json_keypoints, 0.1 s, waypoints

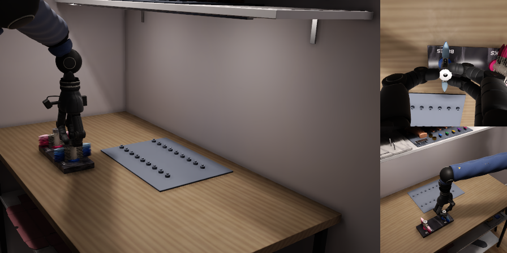R 535 -596 78, 0 0 -100, 63 77 0, 13, tips 0 -18 158, 15 17 159, -15 18 160. Base. Camera -592 -1293 534, 92 26 -29, 28 -96 3
{"arm": {"points": [534.7, -596.1, 198.3, 524.0, -609.2, 78.4, 545.1, -583.4, 78.3], "thumb": [0.0, -18.4, 157.5], "index": [15.2, 17.0, 159.3], "middle": [-15.2, 17.7, 159.7]}, "base": [0.0, 0.0, 0.000]}

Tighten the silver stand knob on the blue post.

{"arm": {"points": [533.7, -595.0, 197.7, 524.6, -599.5, 77.7, 542.6, -590.8, 77.7], "thumb": [0.0, -15.6, 155.8], "index": [15.2, 14.0, 158.2], "middle": [-15.2, 13.4, 158.0]}, "base": [-0.1, 0.0, 0.000]}
